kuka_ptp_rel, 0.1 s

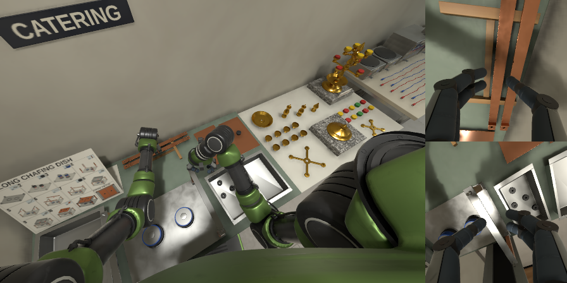R joints -21 -3 133 34 -106 135, 377 -47 268, 1 -3 -100, -12 -99 3, 31, tips 0 -25 145, 12 24 147, -12 24 146. L joints -7 22 66 -19 -52 -149, 660 178 70, 0 0 -100, 96 29 0, 31, tips 0 25 146, 12 -23 147, -12 -23 147. Torso joints 739. Base. Camera 100 -17 930, 51 -13 -85, -25 -97 0

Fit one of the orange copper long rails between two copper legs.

R: GRIP(31.5)
L: PTP_REL {A1 0.17, A2 0.75, A3 -2.87, A4 -0.07, A5 2.16, A6 0.01}
